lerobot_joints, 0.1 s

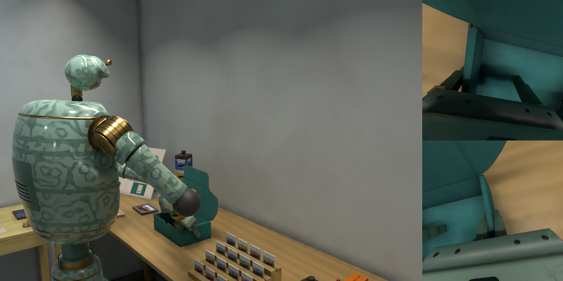R joints 38 37 -78 103 30 -85 111, 445 -177 796, 57 -9 -82, -17 -99 -1, 9. L joints 53 6 -81 66 66 -86 78, 475 10 777, 17 -1 -99, -17 -98 -2, 99. Torso joints 388. Base. Camera -571 -1319 1459, 69 71 -17, 72 -70 -1
{"right_j1.pos": 38.1, "right_j2.pos": 36.9, "right_j3.pos": -78.1, "right_j4.pos": 103.2, "right_j5.pos": 29.7, "right_j6.pos": -85.3, "right_j7.pos": 111.5, "right_grip.pos": 9, "left_j1.pos": 53.1, "left_j2.pos": 5.5, "left_j3.pos": -80.5, "left_j4.pos": 65.5, "left_j5.pos": 66.2, "left_j6.pos": -85.8, "left_j7.pos": 78.2, "left_grip.pos": 90, "t1.pos": 388.3, "forward.pos": 0.0, "left.pos": 0.0, "turn_left.pos": 0.0}

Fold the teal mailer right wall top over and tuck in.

{"right_j1.pos": 38.0, "right_j2.pos": 36.4, "right_j3.pos": -78.1, "right_j4.pos": 102.7, "right_j5.pos": 29.5, "right_j6.pos": -86.0, "right_j7.pos": 112.0, "right_grip.pos": 5, "left_j1.pos": 52.8, "left_j2.pos": 4.4, "left_j3.pos": -81.4, "left_j4.pos": 63.6, "left_j5.pos": 65.2, "left_j6.pos": -85.7, "left_j7.pos": 78.2, "left_grip.pos": 90, "t1.pos": 387.8, "forward.pos": 0.0, "left.pos": 0.0, "turn_left.pos": 0.0}
